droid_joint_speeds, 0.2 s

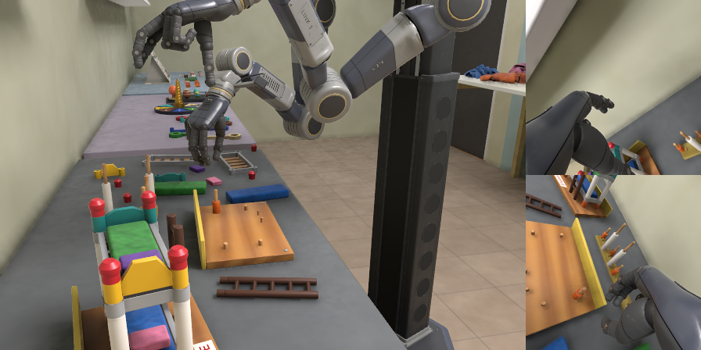R joints 1 7 -5 116 9 -87 -12, 442 -141 132, 0 0 -100, 94 33 0, 23, tips 14 28 124, 24 66 125, 6 66 125, -10 40 66, -21 39 59. L joints -38 57 30 94 -22 -88 -25, 605 58 355, 31 5 -95, -90 33 -28, 96, tips 15 12 123, 24 -105 124, 6 -106 125, -10 -40 67, -21 -39 60. Torso joints 579. Base. Camera 929 761 426, -55 -78 -32, -82 58 -1

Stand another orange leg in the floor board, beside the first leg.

[0.00, 0.00, 0.00, 0.00, 0.00, 0.00, 0.00, 0.76, 0.000, 0.000, 0.000, 0.000, 0.000, 0.000, 0.000, 0.000, 0.000, 0.000, 0.000, 0.000, 0.000, 0.000, 0.000, 0.57, -0.02, -0.87, -0.87, 0.73, 0.48, 0.32, 0.00, 0.000, 0.000, 0.000, 0.000, 0.000, 0.000, 0.000, 0.000, 0.000, 0.000, 0.000, 0.000, 0.000, 0.000, 0.000, -0.001, 0.000, 0.000, 0.00]
